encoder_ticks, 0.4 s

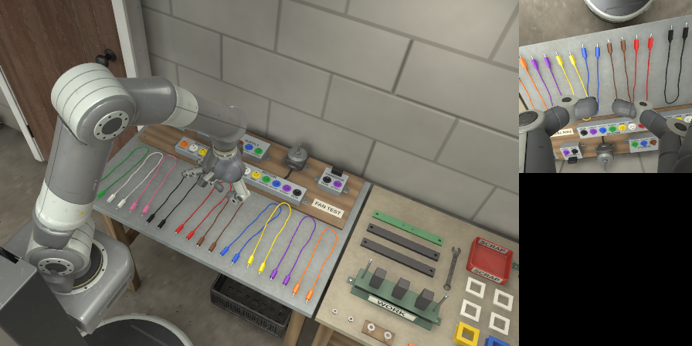R joints 58 17 38 123 -28 51 -102, 452 -172 261, 1 0 -100, 21 98 0, 16, tips 0 -21 158, 30 124 157, 0 18 160, -30 124 157. Torso joints 844. Base. Camera -219 -559 1289, 59 25 -77, 46 -89 6
2708,2237,2480,3450,1732,2634,883,16,0,-21,158,30,124,157,0,18,160,-30,124,157,844,0,0,2048

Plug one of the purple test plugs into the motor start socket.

2671,2280,2374,3432,1745,2563,1174,16,0,-21,158,30,124,158,0,19,159,-30,124,158,844,0,0,2048
